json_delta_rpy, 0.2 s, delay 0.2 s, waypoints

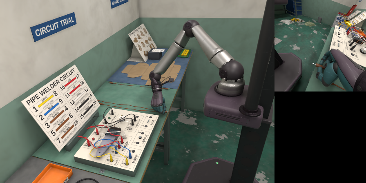R 393 71 792, -34 -7 -94, -19 98 0, 0, tips 18 35 106, 19 56 108, 7 44 67, -10 41 59, -21 40 53. Base. Camera -59 1083 1591, 46 -73 -50, -86 -50 -7

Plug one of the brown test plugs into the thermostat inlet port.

{"arm": {"position": {"x": -0.2, "y": 0.4, "z": 8.6}, "rotation": {"roll": -0.1, "pitch": -0.4, "yaw": 0.1}, "thumb": {"thumb_x": 0.2, "thumb_y": 4.0, "thumb_z": -1.1}, "index": {"index_x": 1.0, "index_y": -3.9, "index_z": -2.0}, "middle": {"middle_x": 0.0, "middle_y": 1.0, "middle_z": -1.7}, "ring": {"ring_x": -0.1, "ring_y": 0.4, "ring_z": -0.5}, "little": {"little_x": 0.3, "little_y": 0.7, "little_z": -0.6}}, "base": {"forward": -0.1, "left": 0.5, "turn_left": 0.0}}
